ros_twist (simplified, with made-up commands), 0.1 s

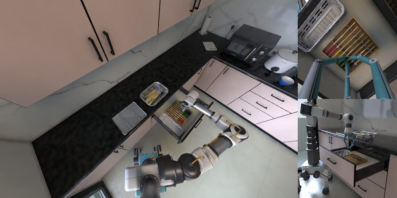R 527 -443 152, 3 -2 -100, 80 -60 3, 18, tips 0 -15 199, 14 8 199, -13 8 199. Base. Camera 124 -18 1162, 49 -5 -87, -12 -99 -1

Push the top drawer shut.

twist: {linear: {x: -0.121, y: -0.109, z: 0.099}, angular: {x: -0.05, y: -0.06, z: 0.71}}
gripper: {position: 0.018}
thumb: {thumb_x: 0.000, thumb_y: 0.000, thumb_z: 0.000}
index: {index_x: 0.000, index_y: 0.000, index_z: 0.000}
middle: {middle_x: 0.000, middle_y: 0.000, middle_z: 0.000}
cmd_vel: {linear: {x: 0.000, y: 0.000}, angular: {z: 0.00}}
